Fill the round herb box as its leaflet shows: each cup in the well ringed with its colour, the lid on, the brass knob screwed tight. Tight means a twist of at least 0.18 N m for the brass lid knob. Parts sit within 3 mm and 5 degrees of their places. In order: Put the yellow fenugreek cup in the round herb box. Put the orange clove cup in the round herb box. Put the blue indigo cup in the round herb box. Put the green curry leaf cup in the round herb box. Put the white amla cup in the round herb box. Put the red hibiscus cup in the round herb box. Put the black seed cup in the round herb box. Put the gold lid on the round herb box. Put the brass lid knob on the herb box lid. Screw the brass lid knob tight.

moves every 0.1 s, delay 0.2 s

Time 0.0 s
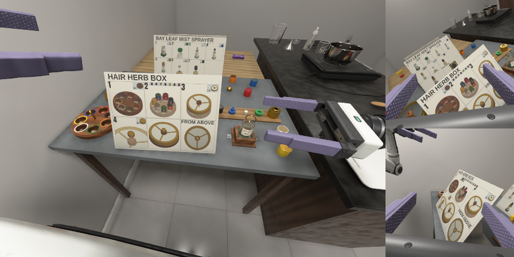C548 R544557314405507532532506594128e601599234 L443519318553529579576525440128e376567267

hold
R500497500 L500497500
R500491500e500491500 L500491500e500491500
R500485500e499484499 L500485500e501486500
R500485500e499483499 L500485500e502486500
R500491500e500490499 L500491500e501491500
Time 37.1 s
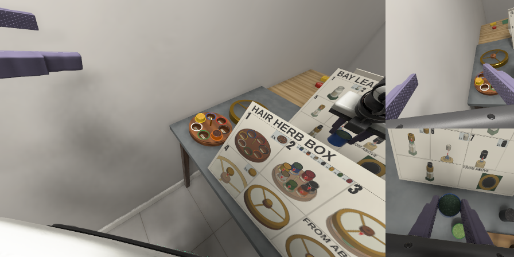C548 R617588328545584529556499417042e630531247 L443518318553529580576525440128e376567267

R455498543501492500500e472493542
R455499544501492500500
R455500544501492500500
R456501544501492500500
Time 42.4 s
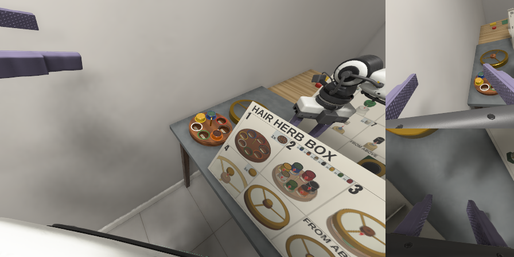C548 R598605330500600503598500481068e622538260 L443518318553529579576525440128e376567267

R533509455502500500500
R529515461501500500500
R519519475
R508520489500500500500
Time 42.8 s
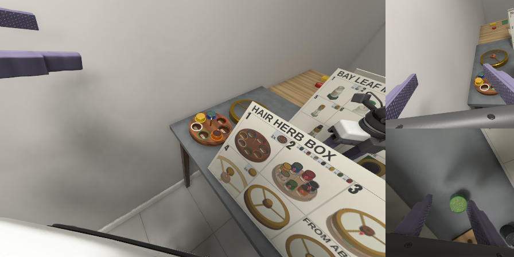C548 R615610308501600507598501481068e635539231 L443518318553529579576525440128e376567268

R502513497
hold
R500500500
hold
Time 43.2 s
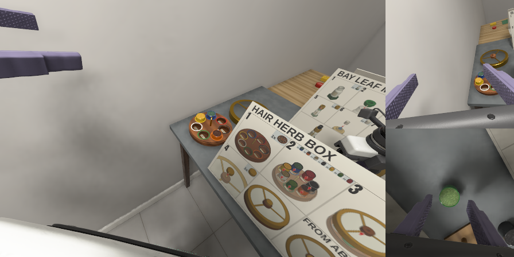C548 R617615305500600507598501481068e636540227 L443518318553529579576525440128e376567267

hold
Re500495502
Re499490503
Re500488503 Le500501500
Re500486503 Le499499500
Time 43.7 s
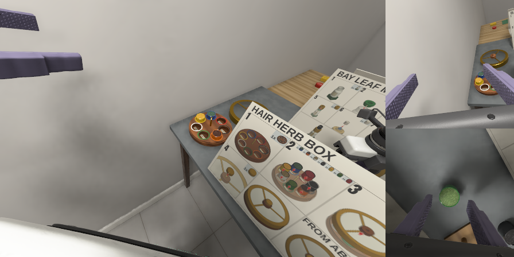C548 R617615305501600507598501481068e636540228 L443519318553529580576525440128e376568267

Re499488503
Re499488503 Le500499500
Re498484504
hold
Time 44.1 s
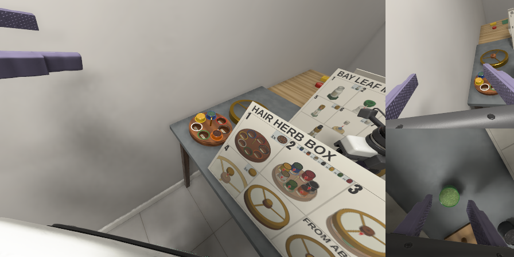C548 R617615305501600507598501481068e635533229 L443519318553529579576525440128e376567267

R500500500e499490502
Re498485504
hold
Re499494501
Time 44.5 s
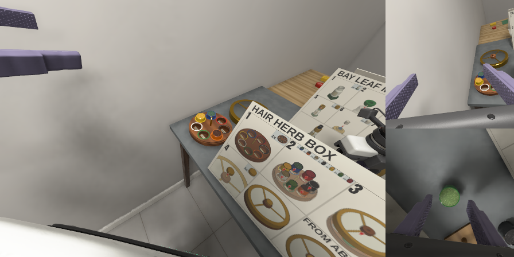C548 R617615305501600507598501481068e635530229 L443518318553529579576525440128e376567267

hold
hold
R500502500
R499509502500500499500
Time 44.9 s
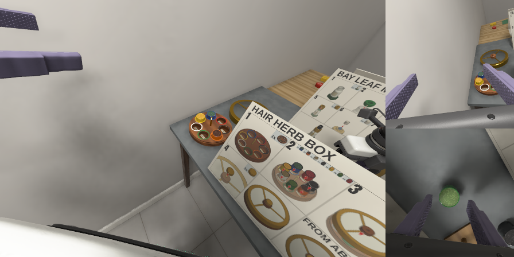C548 R617615305501600507598501481068e635526230 L443518318553529579576525440128e376567268

R499516504e499508509
R500519505e500513507
R501518505500501500460e500513506
R501510503500501500460
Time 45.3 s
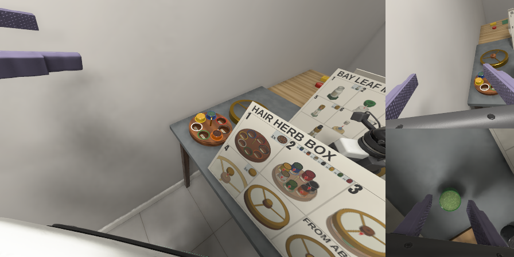C548 R617620306501600507598500481068e634527232 L443519318553529579576525440128e376567267

R501503501500500500460
R500500500500500500460
R500500500500500500490
R500500500500500500490
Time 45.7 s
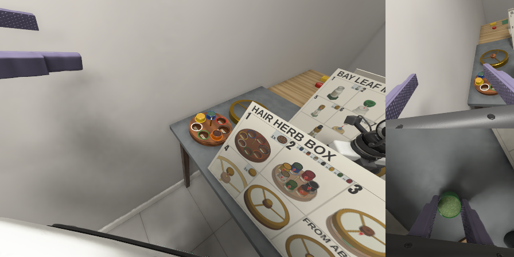C548 R617624307501600506598500480042e634531234 L443519318553529579576525440128e376567268

R499498500500500500490
R499489501
R497477504500499500500
R490465514500497500500
R482460526500495500500
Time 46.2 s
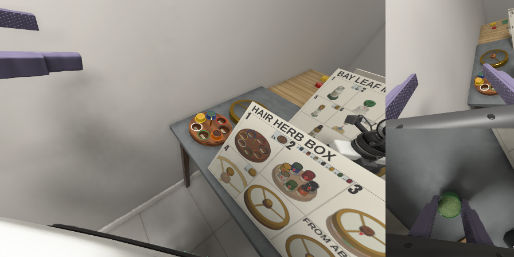C548 R617620307501600507598500480042e634530234 L443519318553529579576525440128e376567267

R473466538500493500500
R467475545500492500500e479483546
R463480546500492500500
R461481545501492500500
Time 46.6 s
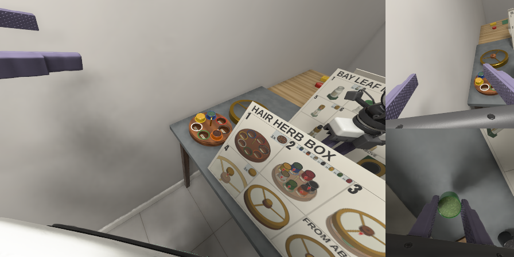C548 R608606320501600507599500489042e628523248 L443519318553529580576525440128e376567268

R457483542501491500500
R454483539501491500500
R451484536501492500500
R449486533501492500500
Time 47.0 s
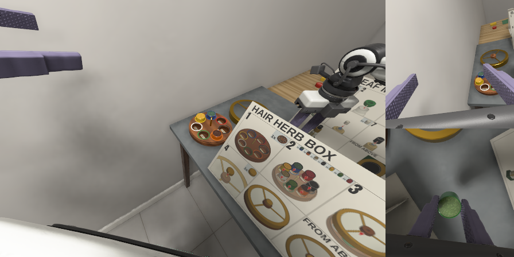C548 R592598337500600506600500500042e618520263 L443518318553529580576525440128e376567267

R447489529500491500500
R444491526500490500500e455498528
R441496521501488500500e455499524
R440501516501487500500
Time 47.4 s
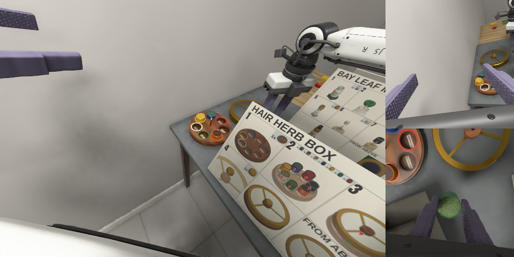C548 R570592351499600506599500513042e601519279 L443518318553529580576525440128e376567267

R440509509501485500500
R441515504501484500500
R443521498501485500500
R444526493500486501500
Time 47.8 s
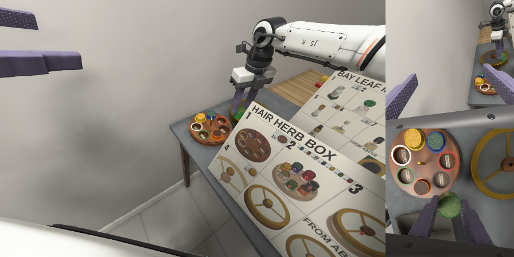C548 R540594358498600506593500536042e577522290 L443518318553529580576525440128e376567267

R449530491500489501500
R457531492501492500500
R473529494501495500500
R489524497
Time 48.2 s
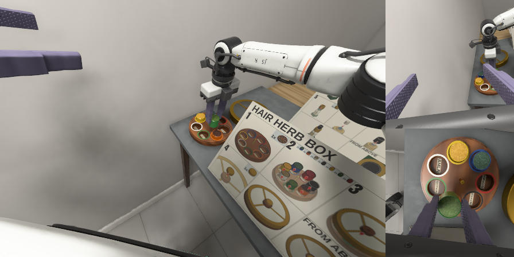C548 R519604356497600505586500552042e566527292 L443518318553529580576525440128e376567267

R498514500
hold
hold
hold
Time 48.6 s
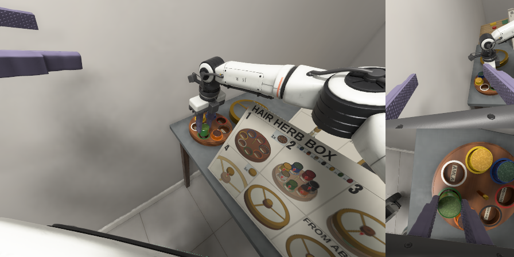C548 R512614354496600506583500555042e561533293 L443518318553529579576525440128e376567267

R501507499
R501515498
R501518499
R501515500500500500515
